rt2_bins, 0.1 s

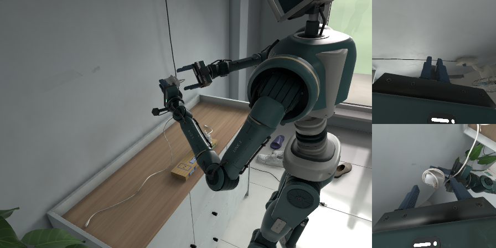R 526 -22 394, 51 86 0, -59 35 -73, 78. L 584 57 392, 80 -51 31, -26 18 95, 13. Base. Camera -104 895 809, 49 -71 -50, -84 -53 -8

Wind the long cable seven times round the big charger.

0 128 128 128 106 90 130 74 128 128 128 128 128 128 255 128 128 128
